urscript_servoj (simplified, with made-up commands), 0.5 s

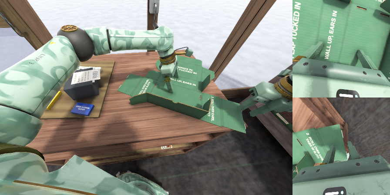R joints 133 52 -118 102 132 -88 70, 562 -271 36, 0 11 -99, -1 -99 -11, 40. L joints 112 22 -97 77 131 -77 -19, 631 30 18, 0 -41 -91, -100 1 0, 110. Torso joints 131. Base. Camera 238 28 372, 56 22 -80, 37 -93 0
right: servoj([2.3251, 0.9123, -2.0639, 1.7793, 2.3073, -1.5333, 1.2205])
right: rq_move(163)
left: servoj([1.9619, 0.3821, -1.6994, 1.3383, 2.2821, -1.3383, -0.3320])
left: rq_move(0)
set_torso([0.131])
set_base([0.000, 0.000, 0.0000])

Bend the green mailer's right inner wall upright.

right: servoj([2.2748, 0.9086, -2.0655, 1.7722, 2.2591, -1.4923, 1.2058])
right: rq_move(186)
left: servoj([1.9477, 0.3805, -1.7071, 1.3461, 2.2472, -1.3106, -0.3345])
set_base([0.000, 0.000, -0.0003])
